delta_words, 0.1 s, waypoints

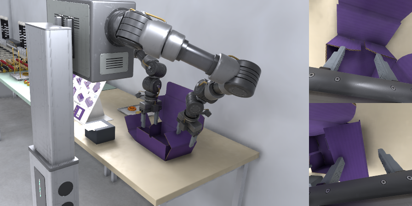R 174 602 1307, -7 93 37, 61 33 -72, 80. L 13 629 1518, 0 100 1, 79 0 61, 69. Base. Camera 716, 2 32 95, 100 -6 0

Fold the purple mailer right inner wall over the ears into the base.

R left 10 down 10 away 20 tipnear 1 ccw 1 open 1 L right 1 down 6 tipaway 0 open 1
